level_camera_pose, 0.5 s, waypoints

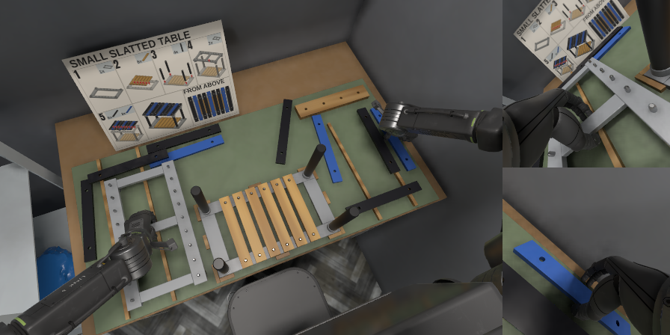R 476 816 452, 0 100 0, 94 0 34, 39, tips 12 14 105, 20 65 105, 5 65 105, -9 34 55, -18 33 50. L -255 793 149, 0 100 0, 34 0 -94, 29, tips 13 -17 105, 20 -58 106, 5 -59 105, -8 -34 55, -18 -33 50. Base. Camera 847, 2 92 38, 100 -2 0
R619704363500600500594500534039t500500500i500500500m500500500r500500500l500500500 L436698287500600500534500406029t500500500i500500500m500500500r500500500l500500500 B500500500

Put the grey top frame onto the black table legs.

R619704363500600500594500534038t500499500m500499500l500500499 L436700287500600500535500406006t501483496i499512497m500510497l500500499
